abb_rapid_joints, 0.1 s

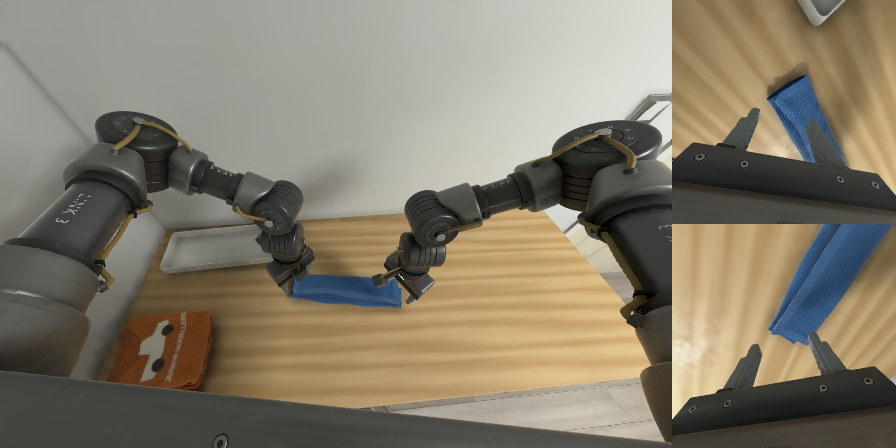R joints 91 17 -120 116 -63 -15 55, 423 -140 97, 6 0 -100, 74 67 5, 66. L joints 89 18 -117 115 -67 -15 53, 428 143 97, 6 1 -100, 74 -67 4, 66. Torso joints 775. Base. Head 5 50. Camera 127 6 706, 64 5 -77, 9 -100 0
T_ROB_R: MoveAbsJ [91.5,16.5,-120.4,116.4,-62.5,-15.1,54.9], vmax, fine, tool0;
T_ROB_R: g_MoveTo 65.6;
T_ROB_L: MoveAbsJ [89.1,18.0,-116.5,115.2,-66.5,-15.3,53.1], vmax, fine, tool0;
T_ROB_L: g_MoveTo 66.3;
Set_torso [775.0];
Set_base [0.0,0.0,0.0];
Set_head [4.9,50.1];

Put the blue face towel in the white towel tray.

T_ROB_R: MoveAbsJ [91.8,15.6,-121.0,115.7,-62.4,-15.6,46.6], vmax, fine, tool0;
T_ROB_L: MoveAbsJ [89.3,17.5,-117.1,115.1,-66.1,-16.5,44.8], vmax, fine, tool0;
Set_head [5.0,50.0];
